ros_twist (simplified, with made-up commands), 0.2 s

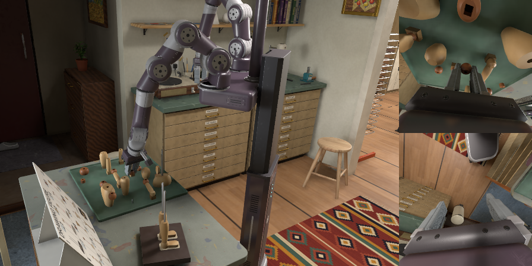R 306 -277 358, 0 0 -100, 0 100 0, 94. L 373 339 64, 32 -17 -93, 47 88 1, 24. Base. Camera -376 1427 799, 34 -86 -39, -92 -38 4

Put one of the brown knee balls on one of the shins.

right_twist: {linear: {x: -0.001, y: -0.002, z: 0.000}, angular: {x: 0.00, y: 0.00, z: 0.00}}
right_gripper: {position: 0.094}
left_twist: {linear: {x: 0.000, y: 0.000, z: 0.011}, angular: {x: 0.00, y: 0.00, z: 0.00}}
left_gripper: {position: 0.019}
cmd_vel: {linear: {x: 0.000, y: 0.000}, angular: {z: 0.00}}
